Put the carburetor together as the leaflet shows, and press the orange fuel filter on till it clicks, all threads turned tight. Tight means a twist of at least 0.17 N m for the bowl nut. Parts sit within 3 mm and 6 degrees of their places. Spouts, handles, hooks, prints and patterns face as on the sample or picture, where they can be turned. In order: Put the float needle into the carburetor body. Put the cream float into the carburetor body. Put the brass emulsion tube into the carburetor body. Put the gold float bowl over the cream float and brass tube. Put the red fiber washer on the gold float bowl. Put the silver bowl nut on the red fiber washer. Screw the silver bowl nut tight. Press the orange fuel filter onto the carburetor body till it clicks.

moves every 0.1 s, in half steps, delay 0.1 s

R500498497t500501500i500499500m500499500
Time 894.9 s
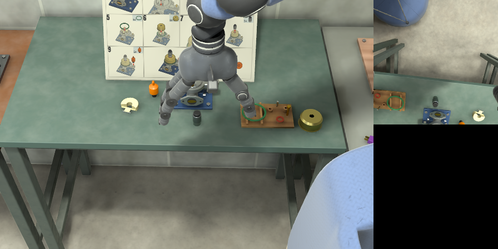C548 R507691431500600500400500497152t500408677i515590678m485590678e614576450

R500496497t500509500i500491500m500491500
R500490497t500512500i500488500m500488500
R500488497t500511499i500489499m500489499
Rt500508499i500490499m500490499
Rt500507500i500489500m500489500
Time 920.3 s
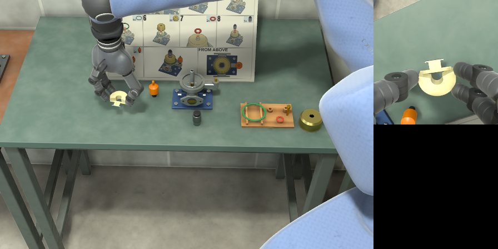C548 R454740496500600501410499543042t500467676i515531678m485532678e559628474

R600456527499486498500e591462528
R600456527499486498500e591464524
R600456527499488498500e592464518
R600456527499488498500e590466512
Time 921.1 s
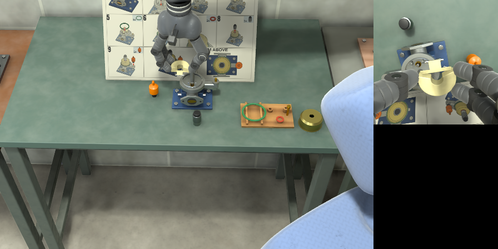C548 R493724506499600501404499527042t500467676i515531678m485532678e596613481

R526508506500496497500
R507512500
hold
hold
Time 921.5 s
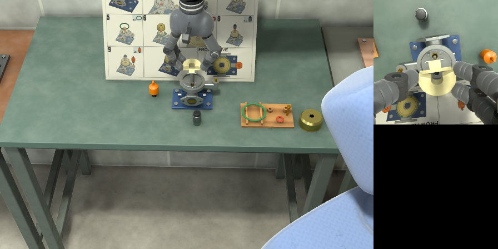C548 R499726508500600500403500524042t500467676i515531678m485532678e602612481

R500496497
R500498497
R499510498498502501500
R499520498
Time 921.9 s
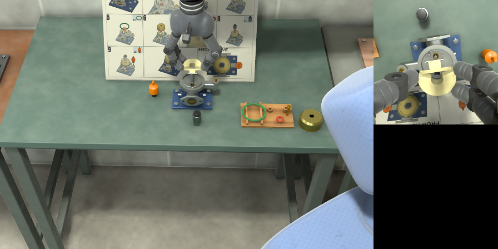C548 R499726508500600500403500525042t500467676i515531678m485532678e602613482

R499526498
R500526497
R499522496
R499514496
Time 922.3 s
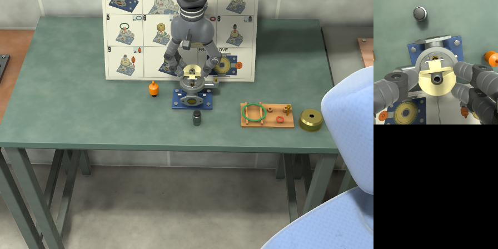C548 R500731508500600500403500525042t500467676i515531678m485532678e602616484

R498506497
hold
R499498498
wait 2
R499502498
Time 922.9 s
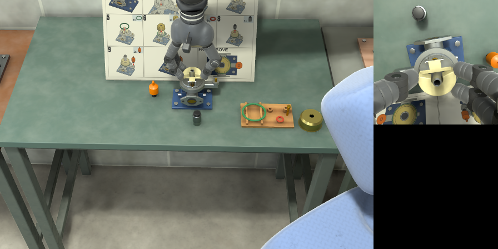C548 R499733508500600500403500525042t500467676i515531678m485532678e602617485

R499506498
R499510498
R498510497
R499506496
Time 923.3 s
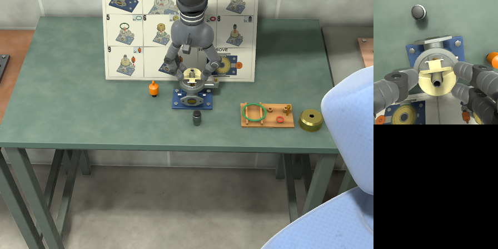C548 R499735508500600500403500525042t500467676i515531678m485532678e602619485

hold
hold
hold
hold
R498498497500498500500
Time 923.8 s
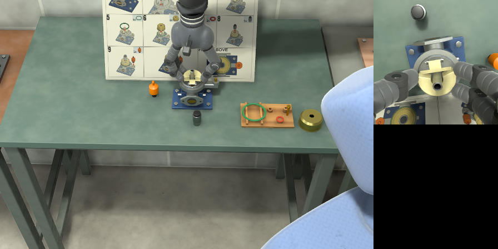C548 R499735508500600500403500525042t500467676i515531678m485532678e602619485

R496498498
hold
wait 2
Rt500503499i500497499m500497499
Rt500500501i500499500m500499500
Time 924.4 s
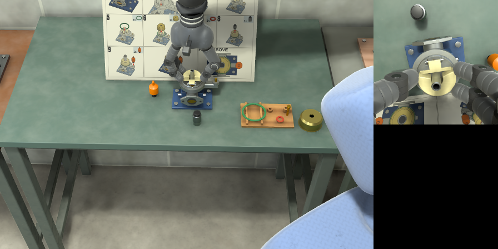C548 R499736508500600500403500524042t500467676i515531678m485532678e602619485

Rt500499500i500502500m500502500
Rt500498500i500503500m500503500
Rt500497499i500505500m500505500
Rt500496500
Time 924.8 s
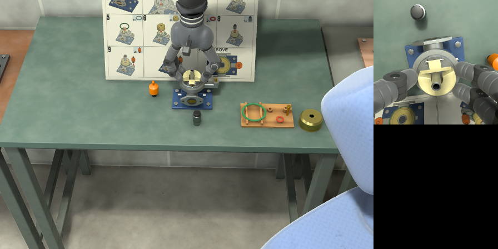C548 R499736508500600500403500524047t500465677i515534678m485534678e602619485

Rt500497500i500503500
Ri500502500
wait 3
R498496497
R498488497
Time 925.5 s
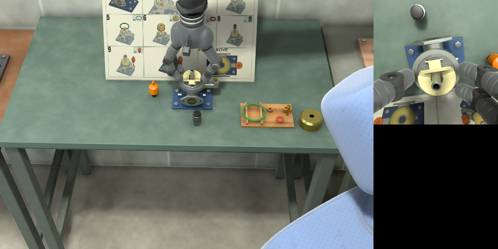C548 R499736508500600500403500524053t500461677i515538678m485537678e602619485

R500476497e497486492
R500470497
R498470497
R499480498
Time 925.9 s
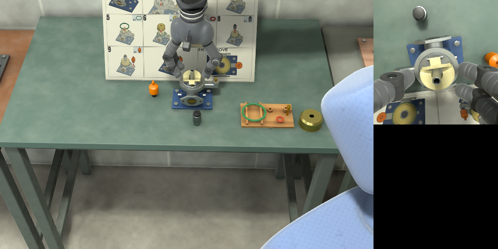C548 R499731508500600500403500524053t500461677i515538678m485537678e602616484

R499490498
hold
hold
R508476494t500508500i500491500m500492500
R521458492t500512500i500488500m500488500
